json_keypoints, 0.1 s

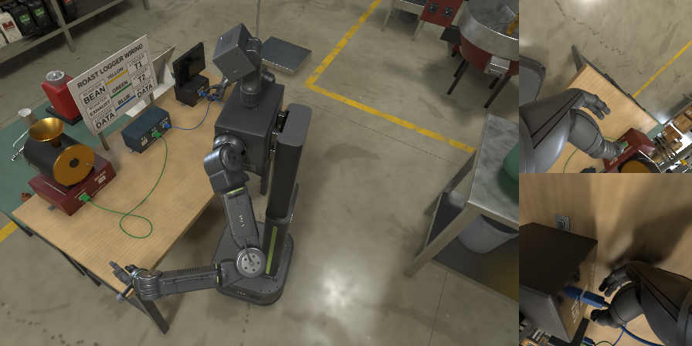R 447 -532 900, 71 71 2, -3 6 -100, 29, tips 12 18 105, 20 60 106, 6 59 105, -8 34 55, -18 33 49. L 343 526 1021, 95 -31 1, -1 -1 100, 46, tips 13 -10 105, 20 -68 105, 5 -68 105, -8 -34 55, -18 -33 50. Base. Camera -177 829 2096, 13 -60 -79, -96 -27 5
{"right": {"points": [362.1, -616.5, 898.0, 447.9, -533.4, 924.7, 446.3, -530.3, 876.3], "thumb": [12.5, 18.1, 104.8], "index": [19.7, 59.6, 105.6], "middle": [5.8, 58.9, 105.1], "ring": [-8.1, 33.9, 55.2], "little": [-18.3, 33.2, 49.3]}, "left": {"points": [229.4, 563.9, 1019.4, 342.9, 526.0, 1053.5, 343.9, 526.7, 987.7], "thumb": [12.9, -10.1, 104.5], "index": [20.1, -68.4, 105.5], "middle": [5.0, -68.5, 105.5], "ring": [-8.5, -33.9, 55.2], "little": [-18.4, -32.8, 50.3]}, "base": [0.0, 0.0, 0.000]}

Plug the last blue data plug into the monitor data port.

{"right": {"points": [340.7, -632.6, 906.1, 426.5, -549.4, 934.1, 424.8, -546.3, 882.9], "thumb": [12.6, 18.2, 104.8], "index": [19.6, 59.6, 105.6], "middle": [6.0, 64.2, 105.3], "ring": [-8.1, 33.7, 55.4], "little": [-17.8, 33.2, 49.9]}, "left": {"points": [237.5, 563.5, 1012.4, 341.7, 506.9, 1047.4, 346.0, 509.6, 987.6], "thumb": [12.9, -15.0, 104.0], "index": [20.1, -64.6, 105.4], "middle": [5.0, -63.9, 105.4], "ring": [-8.4, -34.0, 54.4], "little": [-18.2, -32.9, 49.8]}, "base": [0.1, 0.0, 0.000]}
